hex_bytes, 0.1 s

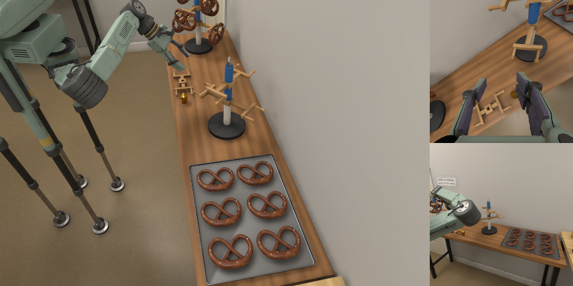R -129 653 1025, 63 77 2, -32 29 -90, 58. Base. Camera 871, 0 74 67, 100 0 0

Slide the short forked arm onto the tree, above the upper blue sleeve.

7537598567917C267583A800800800
